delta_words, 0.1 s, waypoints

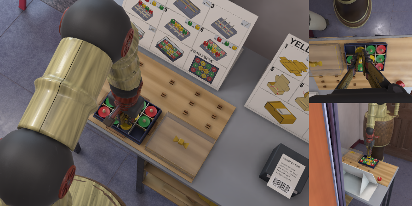R -25 1270 448, 0 100 0, -85 0 52, 8. Camera 1347, 4 93 37, 100 -5 0

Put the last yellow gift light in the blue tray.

R left 1 down 4 near 1 tipaway 0 close 3
